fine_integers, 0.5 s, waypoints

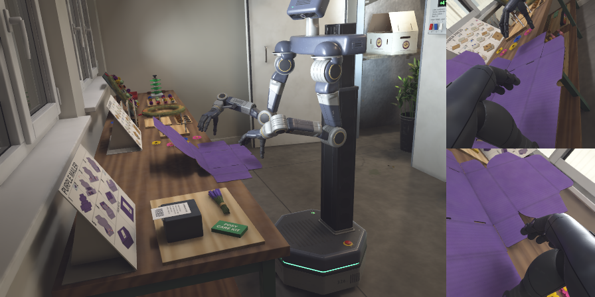R 493 -311 812, 31 30 -90, 65 62 43, 96, tips 15 -11 123, 21 103 125, 4 105 125, -12 105 122, -28 100 105. L 374 71 801, 14 -33 -93, -36 86 -36, 96, tips 15 12 123, 21 -106 124, 4 -107 125, -13 -107 122, -28 -104 102. Base. Camera 932 1650 1346, -24 -92 -30, -96 27 -7
49347,-31094,81248,11436,26745,6100,9600,1505,-1076,12347,2071,10324,12461,416,10461,12548,-1241,10458,12164,-2754,9988,10468,37406,7070,80134,-5908,29549,-5532,9600,1543,1230,12293,2089,-10577,12390,425,-10687,12517,-1285,-10662,12190,-2836,-10424,10231,0,0,0

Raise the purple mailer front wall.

43711,-24806,81679,8982,27487,7431,5536,1519,1109,12482,2068,7711,12567,421,8025,12546,-1236,8013,12159,-2742,8172,10902,46967,2913,79299,-2691,30937,-2164,9600,1613,1219,12307,2081,-10559,12395,419,-10668,12520,-1278,-10643,12194,-2825,-10416,10240,2,-13,1
